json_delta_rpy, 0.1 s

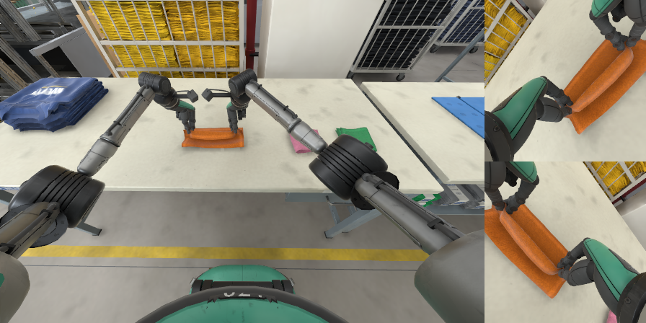R 638 32 850, -21 -5 -98, 94 26 -21, 0, tips 14 37 125, 24 50 126, 6 50 125, -10 43 56, -22 42 51. L 636 211 848, -21 5 -98, -94 25 21, 0, tips 14 -39 125, 24 -50 126, 6 -51 125, -10 -43 56, -22 -42 51. Base. Head 0 45. Camera 138 0 1282, 61 0 -79, 0 -100 0

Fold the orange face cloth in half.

{"right": {"position": {"x": 2.1, "y": -0.1, "z": -3.7}}, "left": {"position": {"x": 1.1, "y": -0.8, "z": -4.3}}}
